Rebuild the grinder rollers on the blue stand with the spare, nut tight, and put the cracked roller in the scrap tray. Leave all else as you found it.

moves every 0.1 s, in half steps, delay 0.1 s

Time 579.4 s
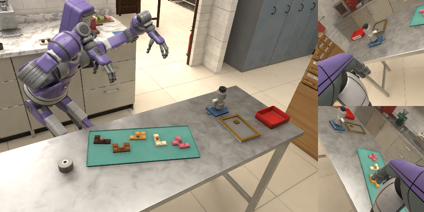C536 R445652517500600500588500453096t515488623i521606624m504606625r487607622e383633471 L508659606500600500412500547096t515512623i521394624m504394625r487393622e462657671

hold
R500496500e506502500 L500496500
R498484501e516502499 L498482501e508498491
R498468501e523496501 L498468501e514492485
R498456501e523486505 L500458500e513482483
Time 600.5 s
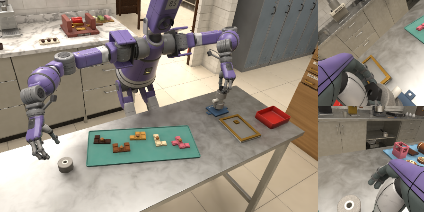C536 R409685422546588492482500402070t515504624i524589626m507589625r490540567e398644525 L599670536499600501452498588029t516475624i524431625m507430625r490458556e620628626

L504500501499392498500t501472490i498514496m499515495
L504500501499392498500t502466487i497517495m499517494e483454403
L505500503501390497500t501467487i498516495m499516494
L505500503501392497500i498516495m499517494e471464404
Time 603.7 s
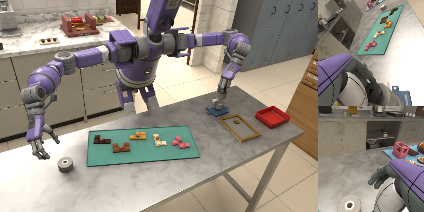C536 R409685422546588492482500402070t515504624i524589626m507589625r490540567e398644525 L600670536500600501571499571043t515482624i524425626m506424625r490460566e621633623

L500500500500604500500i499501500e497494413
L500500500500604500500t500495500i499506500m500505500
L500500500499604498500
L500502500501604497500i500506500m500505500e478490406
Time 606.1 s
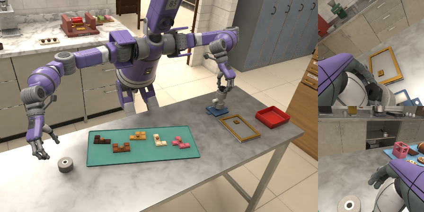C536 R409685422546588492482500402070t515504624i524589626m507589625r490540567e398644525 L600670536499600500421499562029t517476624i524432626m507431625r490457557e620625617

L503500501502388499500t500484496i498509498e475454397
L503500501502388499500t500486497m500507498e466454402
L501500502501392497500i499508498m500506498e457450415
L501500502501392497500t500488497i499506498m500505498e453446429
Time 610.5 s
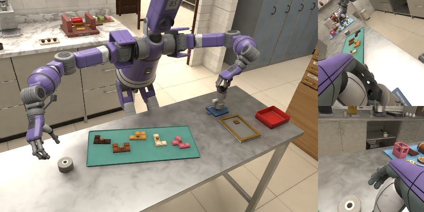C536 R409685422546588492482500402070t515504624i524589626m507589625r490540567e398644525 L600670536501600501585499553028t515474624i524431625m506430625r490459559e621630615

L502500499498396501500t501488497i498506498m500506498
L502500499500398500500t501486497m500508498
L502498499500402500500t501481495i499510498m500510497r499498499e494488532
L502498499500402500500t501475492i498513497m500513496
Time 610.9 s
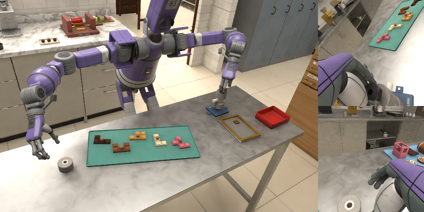C536 R409685422546588492482500402070t515504624i524589626m507589625r490540567e398644525 L600670536500600501515499599029t516475624i524431625m506430625r490458556e620630631

L502500499500400500500t501474491m500513495e503500482
L502500499500394500500t501475492
L504500499500392500500t501477493i498512497m500512496
L504498499500392500500t501478493
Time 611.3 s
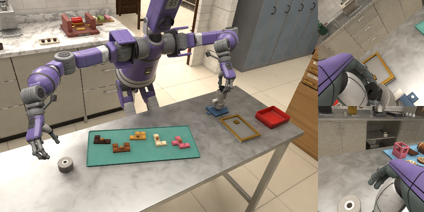C536 R409685422546588492482500402070t515504624i524589626m507589625r490540567e398643525 L600670536499600501451499587029t516474624i524431625m506430625r489457556e620629627

L502500499500390500500t501479493i499510497m499510496e485454404
L503500501500392500500t500480494m499509497e474446401
L503498501502390499500t500481495i499508498
L503498501502392499500t501479494i498509498e464460409
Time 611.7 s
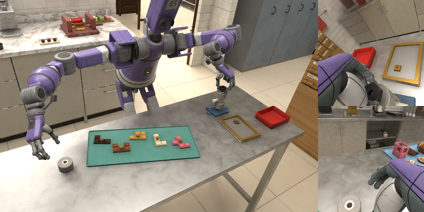C536 R409685422546588492482500402070t515504624i524589626m507589625r490540567e398644525 L600670536499600499403499524029t516475624i524432625m506431625r489457556e617620608

L503500501502392499500t501478493m500509497e455450420
L503498501502392499500e452452431
L503498503502416499500t501488498i499504499m500505499e464466453
L501498504500462500500t501500500i501500500m500501500
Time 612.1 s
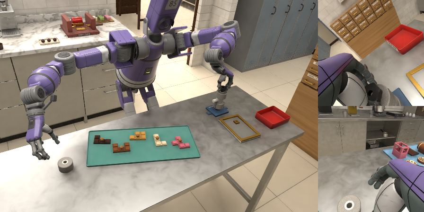C536 R409685422546588492482500402070t515504624i524589626m507589625r490540567e398644525 L600670535500600500418500443029t515476624i524432625m506431625r489457556e607609588

Lt500501500i500499500m500499500
L501500502t500501500i500498500m500498500
L500500500500502500500t500500499i500497500m500497500
Lt500501500i500497500m500496500
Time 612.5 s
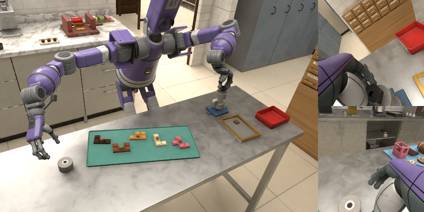C536 R409685422546588492482500402070t515504624i524589626m507589625r490540567e398644525 L600669536500600500420500440034t516479625i524430625m506429625r489457556e606609588

Lt500504500i500495500m500495500r500502504
Lt499504500r501503506
Lt499502500i500496500r501503507
L500502500500508500500r500501506
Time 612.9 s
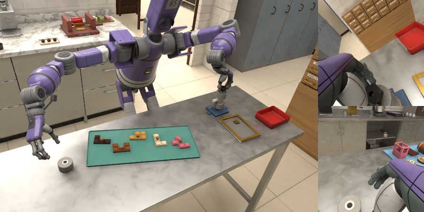C536 R410685422546588492482500402070t515504624i524589626m507589625r490540567e398644525 L600669536500600500420500440043t515483625i524425625m506424625r490460561e606609588

L500502500500544500500r500500504
L500500500500582500500r500500503e518496549
L501498502500600500500
L500500500500604500500
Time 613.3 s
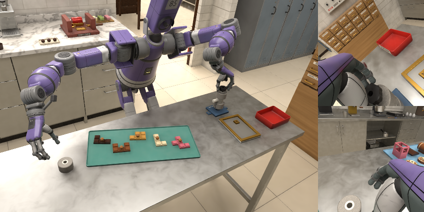C536 R409685422546588492482500402070t515504624i524589626m507589625r490540567e398644524 L600670536500600500401500489043t515482625i524424625m506424625r490460566e610609598

L500500500501604502500e541546587
L500500500501606502500e544570595
L500500500498606501500e536580596
L501500502498604501500
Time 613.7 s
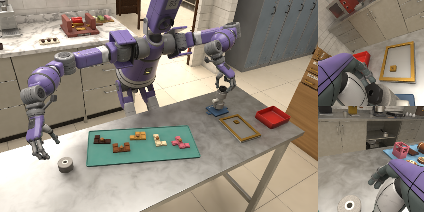C536 R410685422546588492482500402070t515504624i524589626m507589625r490540567e398644524 L600670536500600501416499554043t515482625i524424625m506424625r490460566e617617612

L501500502500606500500
L500500500501602502500
L502502499501600502500
L502502499499600503500
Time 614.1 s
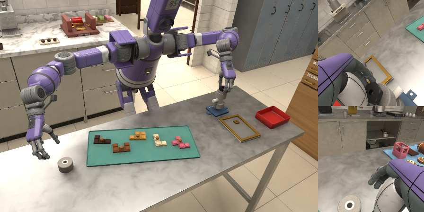C536 R409685422546588492482500402070t515504624i524589626m507589625r490540567e398644525 L600670536501600501480499598043t515482625i524424625m506424625r490460566e620629629

L502500499499598503500
L502498499501600502500e503498472
L500500500500600500500
L499500498498604501500
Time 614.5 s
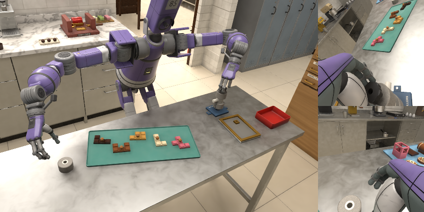C536 R409685422546588492482500402070t515504624i524589626m507589625r490540567e398644525 L600669536501600501560499580043t515482625i524424625m506424625r490460566e621632626

L499502498500608500500
L499500498500606500500t500498500i500501500m501501500e495492407
L500500500500604500500t500494500i500505500m501504500
L500500500500608500500
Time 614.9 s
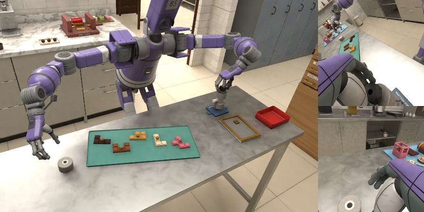C536 R410685422546588492482500402070t515504624i524589626m507589625r490540567e398644525 L600670536500600500597500524042t515482625i524425625m506425625r490460566e621632612

L500502500501606497500t500495500i500505500m500504500e476496403
L500500500501602497500t500496500i500505500m500504500
L500500500501570497500m500501500
L500502500501528497500t501487497i499505499m499505499r500500499
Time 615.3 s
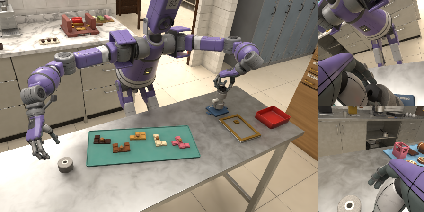C536 R409685422546588492482500402070t515504624i524589626m507589625r490540567e398644525 L600670536499600500585500447032t515477625i524431625m507429625r490460566e615632590

L500500500501474497500t502471490i498512497m499512496r500500497e505494522
L500500500501424497500t503462484i497517494m499516493
L501500502500398500500t503467487i498515495m500515494r500500497
L500500500498392501500t503469488i498516495m500516494r500500497e524504597
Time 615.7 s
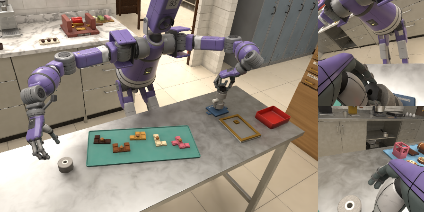C536 R410685422546588492482500402070t515504624i524589626m507589625r490540567e398643524 L600670536501600500599499489028t515474624i524431625m506430625r490460563e619632600

L500500500500394500500t503471490i498515496m500515495
L500498500500394500500t502474491i498513497m499513496r500500497
L500500500500392500500t502478493i498511498m499511497r500499497e504502596
L502500499498394501500t501482495i498509498m499509498
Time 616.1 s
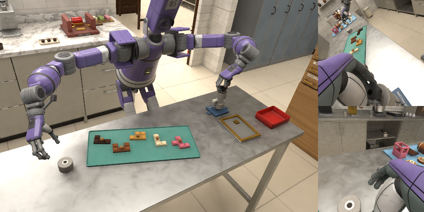C536 R409685422546588492482500402070t515504624i524589626m507589625r490540567e398644525 L600670536501600501578499563028t515474624i524431625m506430625r490460559e621632620

L501500497498396501500t501485496i499508498m500508498r500499498
L501500497500402500500t500488497i499507498m500507498r500499498
L502500499500404500500t500488497e494488527
L502500499500402500500t501486497m500507498r500499499
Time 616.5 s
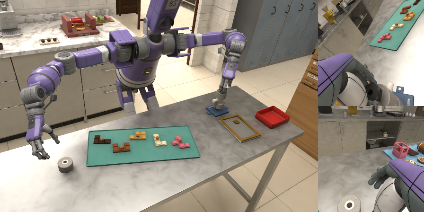C536 R409685422546588492482500402070t515504624i524589626m507589625r490540567e398644525 L600669536500600501513499599029t515475624i524431625m506430625r490458557e620632631

L502500499500402500500t501480495i498510498m500510497r500499499
L504500499500398500500t502478493i498511497m499511496
L504500499500394500500e498464437
L504500499500394500500t501480494
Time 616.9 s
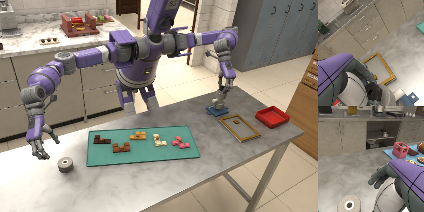C536 R409685422546588492482500402070t515504624i524589626m507589625r490540567e398644525 L600669536499600501442499581029t516474624i524431625m506430625r490457556e620626623

L504500501500392500500t500479494i498510498m500510497e484452406
L504500501500396500500t500477493i498511497m500510497
L503500501502394499500
L503500501502392499500t500477493i498510497e466462408
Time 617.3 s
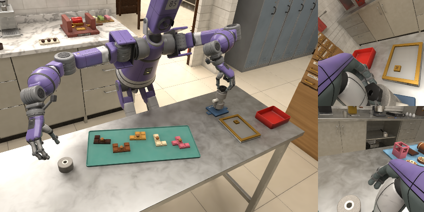C536 R409685422546588492482500402070t515504624i524589626m507589625r490540567e398644525 L600669535499600499403499524029t516475624i524432625m506431625r490457556e617619609

L503500501502394499500t500478494i499509498e455448422
L503500503502394499500m500508498e453452435
L501500504500414500500t500488497i499504499m500505499e462464454
L501500504501458502500t501499500i499500500m500501500
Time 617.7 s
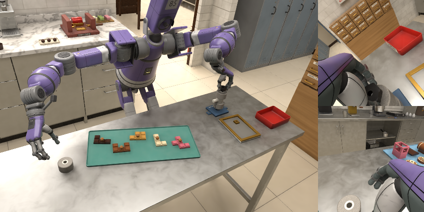C536 R409685422546588492482500402070t515504624i524589626m507589625r490540567e398644525 L600669535501600499417500444029t514476625i524433625m506431625r490457556e607608589

L501500504501490502500t501501500i500499500m500499500
Lt501501500i500498500m500498500
Lt500500499i500497500m500497500
Lt500500499i500496500m500497500
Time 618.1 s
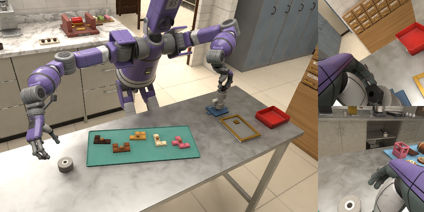C536 R409685422546588492482500402070t515504624i524589626m507589625r490540567e398644525 L600669536501600500420500440034t515480625i524431625m506430625r490457556e606608588

Lt500504500i500495500m500495500r500501503
Lt500504500i500495500r500501505
L500500500500506500500t500503500r500501506
L499500498500540500500t500501500r500501506
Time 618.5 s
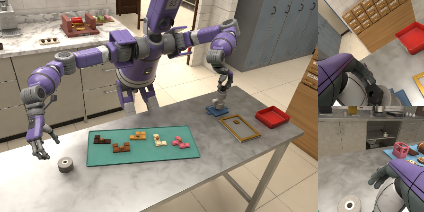C536 R409685422546588492482500402070t515504624i524589626m507589625r490540567e398644525 L600669536500600500419500442044t515483624i524425625m506424625r490458560e606608589

L499500498501580502500t500499500r500501505e518496549
L501500502501598502500r500501504
L499500503500604500500
L498500501498604501500e545552586
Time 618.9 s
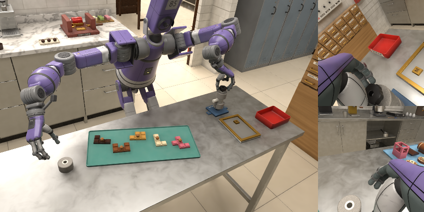C536 R409685422546588492482500402070t515504624i524589626m507589625r490540567e398644525 L600669536500600500400500506043t515482624i524425625m506424625r490460566e612609602

L500502500500604500500e548580589
L502502499500604500500
L503500501500602500500
L501500502501604502500
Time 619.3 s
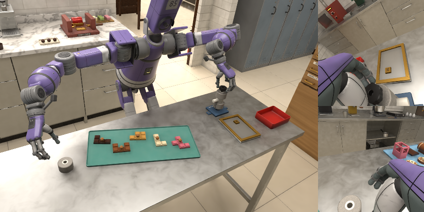C536 R410685422546588492482500402070t515504624i524589626m507589625r490540567e398644524 L600669536500600501433500574043t515482624i524425625m506424625r490460566e619624621

L501500502501606502500
L500502500499602503500
L501500497499598503500
L502500499501600502500
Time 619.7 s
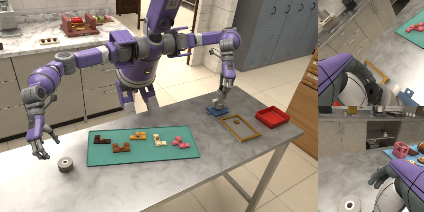C536 R409685422546588492482500402070t515504624i524589626m507589625r490540567e398644525 L600669536500600501504499600043t515482624i524425625m506424625r490460566e620632631

L500500500501600502500e503502478
L499500498500600500500
L501500497498604501500
L500502500500608500500
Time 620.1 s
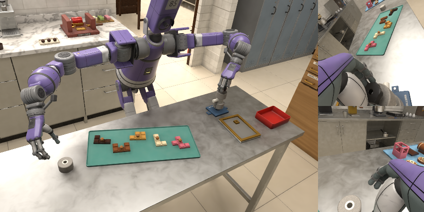C536 R409685422546588492482500402070t515504624i524589626m507589625r490540567e398644525 L600669536500600500572499570043t515482624i524424625m506424625r490460566e621632622

L500502500500606500500t500499500m500501500e496492411
L499500498500606500500t500495500i500504500m500505500
L500500500500604500500
L500502500502606499500t500495500i500504500m500505500e476492407
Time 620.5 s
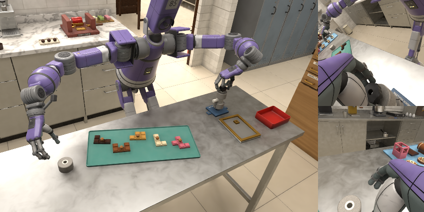C536 R409685422546588492482500402070t515504624i524589626m507589625r490540567e398644525 L600669536500600500600500508038t515480624i524426625m506427625r490460566e620631608

L500500500501606497500t500496500i500504500m500505500
L500498500501574497500t500496500i500504500m499500500
L500500500501532497500t500492498m500504498
L501502502499478498500t501476493i499510498m500511496r500500497
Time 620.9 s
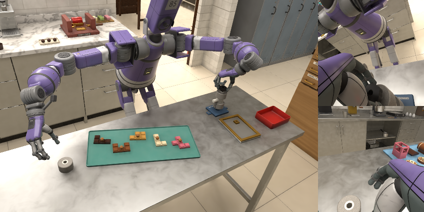C536 R409685422546588492482500402070t515504624i524589626m507589625r490540567e398644525 L600669536500600500585500448032t516477625i524430625m506429626r490460566e615631591

L501500502499428498500t503464486i498516495m500518493e520498554
L500500500500400500500t503464485i497517494m499518493r500500497
L500500500500394500500t504464485i497518494m499520492r500500497
L500500500500392500500t504467487i498516495m499518493r500500497e517502597
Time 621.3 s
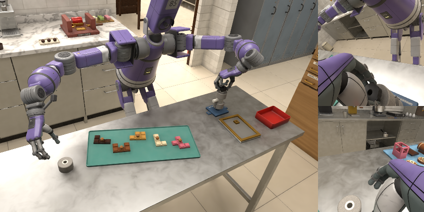C536 R410685422546588492482500402070t515504624i524589626m507589625r490540567e398644525 L600669536501600500600499499028t515474624i524432625m506430625r490460563e618631600

L499500498498394501500t503470489i498515496m499517494
L502500499498394501500t503473491i498513497m499515496r500500497
L502500499500394500500t502478493i498510497m500512496
L502500499500394500500t501483495i499508498m500510497r500499497e495496567
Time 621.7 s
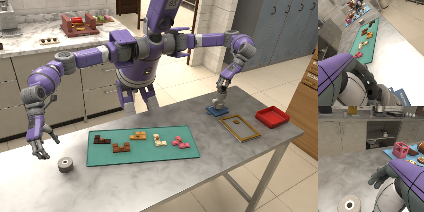C536 R409685422546588492482500402070t515504624i524589626m507589625r490540567e398644525 L600669536500600501563499578028t516474624i524431625m506430625r490460559e621632625

L502500499498400501500t500487497i499507499m500508498
L502500499498402501500t500489497i499505499m500507498r500499498
L502500499500404500500t500486497i499507499m500509498r500499499
L502500499502400499500t500483496i499508498m500510497r500499499e498474482
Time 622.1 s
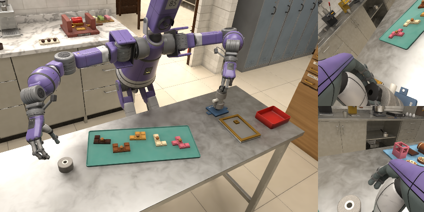C536 R409685422546588492482500402070t515504624i524589626m507589625r490540567e398644525 L600669536500600500494500600029t516475624i524431625m507430625r490458556e620631631

L504500499500398500500t500480494i498510497m499512496r500498499
L504500499500396500500m499511496
L504500501500392500500t500481495i498509498e492456418
L504500501500392500500t500480494
